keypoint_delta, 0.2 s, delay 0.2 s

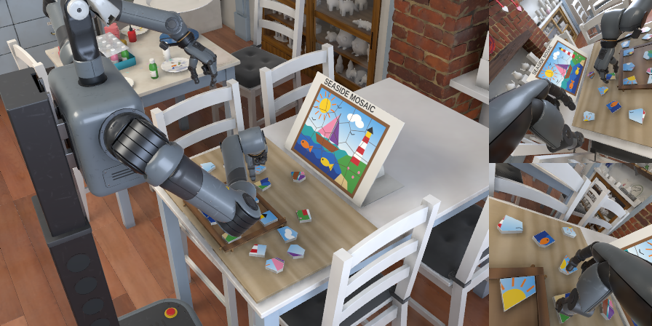R -29 1106 1460, 0 100 1, 13 -1 99, 33, tips 17 12 124, 27 80 125, 6 43 75, -13 40 66. L -184 885 1684, -1 100 0, -96 0 29, 26, tips 17 -17 124, 26 -75 125, 6 -43 75, -13 -40 66. Base. Camera 1903, -3 59 80, 100 6 0

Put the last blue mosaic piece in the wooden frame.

R510510563490500510513499494t500500500i500500500m500500500r500500499 L500500500495500501504500499t500500500i500501500m500500500r500500500 B500500500
